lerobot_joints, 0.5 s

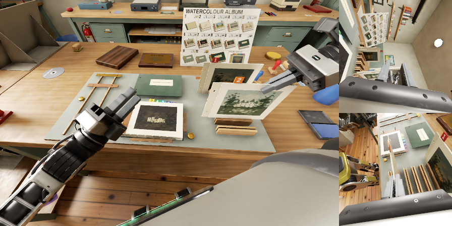R joints 112 118 -98 117 -53 86 -64, 273 -385 200, 27 65 -71, 92 -39 0, 3. L joints 13 40 -47 131 3 -1 -62, 363 -15 207, 47 -84 26, -24 16 96, 30. Torso joints 428. Base. Head -20 52. Camera 111 -26 434, 58 -21 -79, -34 -94 0
{"right_j1.pos": 111.9, "right_j2.pos": 117.8, "right_j3.pos": -97.6, "right_j4.pos": 116.6, "right_j5.pos": -52.7, "right_j6.pos": 86.1, "right_j7.pos": -63.7, "right_grip.pos": 3, "left_j1.pos": 12.8, "left_j2.pos": 39.5, "left_j3.pos": -46.7, "left_j4.pos": 131.1, "left_j5.pos": 2.8, "left_j6.pos": -0.6, "left_j7.pos": -62.5, "left_grip.pos": 27, "t1.pos": 428.0, "forward.pos": 0.0, "left.pos": 0.0, "turn_left.pos": 0.0, "pan.pos": -20.0, "tilt.pos": 51.9}

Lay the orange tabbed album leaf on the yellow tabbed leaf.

{"right_j1.pos": 115.0, "right_j2.pos": 106.0, "right_j3.pos": -85.0, "right_j4.pos": 119.4, "right_j5.pos": -47.2, "right_j6.pos": 87.4, "right_j7.pos": -43.4, "right_grip.pos": 0, "left_j1.pos": 12.8, "left_j2.pos": 39.5, "left_j3.pos": -46.7, "left_j4.pos": 131.1, "left_j5.pos": 2.8, "left_j6.pos": -0.6, "left_j7.pos": -62.5, "left_grip.pos": 27, "t1.pos": 427.8, "forward.pos": 0.0, "left.pos": 0.0, "turn_left.pos": 0.0, "pan.pos": -20.0, "tilt.pos": 51.9}
